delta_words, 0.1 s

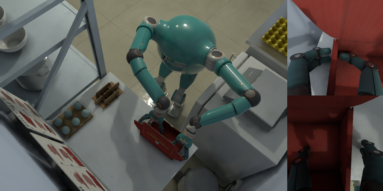R 91 1355 479, -21 95 -21, -80 -4 60, 126, tips 0 -75 146, 12 74 146, -12 74 147. L 213 1349 304, -45 61 -65, -80 4 59, 17, tips 0 17 129, 12 -17 131, -12 -17 131. Base. Camera 1376, 3 89 45, 100 -4 0

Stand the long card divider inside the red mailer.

R left 2 down 8 away 1 tipaway 1 tipleft 2 close 9t500508503i500500500m500500500 L down 1 near 1 tipaway 0 open 1t500501501i500500500m500501500 B500500500
